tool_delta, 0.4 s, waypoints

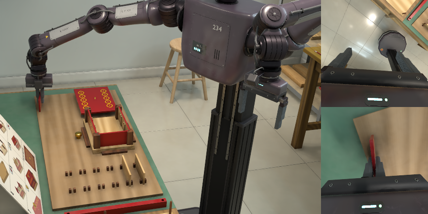R -467 1063 1925, 0 100 0, 99 0 13, 5. L 322 678 1204, 0 100 0, -74 0 68, 110. Base. Camera 1103, 3 48 87, 100 -6 0

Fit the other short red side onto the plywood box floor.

R484527441500500472495 L500500500500500500500 B500500500
